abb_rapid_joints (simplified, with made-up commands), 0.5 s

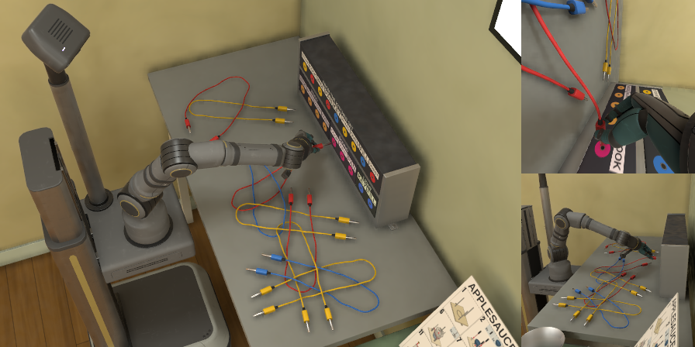R joints 48 28 41 91 48 46 -147, 600 -6 63, 71 5 -70, 2 100 9, 3, tips 14 28 105, 14 49 105, 5 38 52. Torso joints 390. Base. Camera 5 -1241 1580, 20 61 -77, 94 -34 -2
MoveAbsJ [48.2,28.2,41.2,90.9,48.4,46.1,-147.0], v10, fine, tool0;
g_MoveTo 3.0;
Set_thumb [13.8,27.8,104.7];
Set_index [14.4,48.9,105.4];
Set_middle [5.3,37.9,52.3];
Set_torso [390.2];
Set_base [0.0,0.0,0.0];

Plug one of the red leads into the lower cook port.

MoveAbsJ [45.2,31.1,39.8,86.6,46.0,45.8,-144.6], v40, fine, tool0;
g_MoveTo 0.0;
Set_thumb [15.8,42.0,100.3];
Set_index [15.9,35.5,100.2];
Set_middle [5.3,37.9,52.2];
Set_base [0.0,-0.1,0.0];
